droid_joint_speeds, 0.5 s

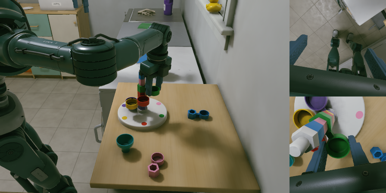R joints 102 71 -106 98 -82 83 -72, 442 -378 127, -1 9 -100, 99 15 0, 40. L joints 123 41 -102 96 -65 97 -125, 446 185 311, 0 0 -100, 0 -100 0, 110. Torso joints 477. Base. Camera -20 -937 573, 50 67 -55, 80 -60 0

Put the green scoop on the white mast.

[0.00, -0.01, 0.00, -0.01, 0.00, 0.00, 0.00, 0.47, 0.00, 0.00, 0.00, 0.00, 0.00, 0.00, 0.00, 0.00, 0.000, 0.000, 0.000, 0.000]
